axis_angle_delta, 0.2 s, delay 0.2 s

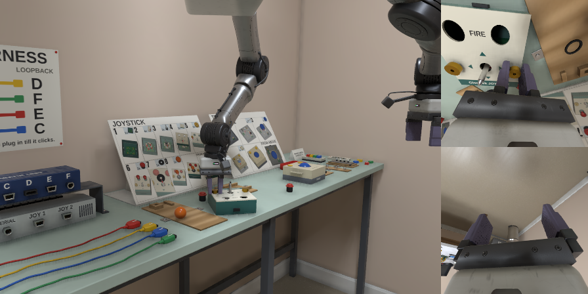R 537 87 247, 0 0 -100, 0 100 0, 94. L -7 272 61, 0 -1 -100, -100 -7 0, 20. Base. Camera -45 -825 362, 5 99 -15, 100 -5 1

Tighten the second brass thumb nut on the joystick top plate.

right position: 0.0 0.0 0.1
left position: 0.0 0.0 -0.1; rotation: 0.00 0.00 -1.00 28.5; gripper: 1.0
base: 0.0 0.0 0.0
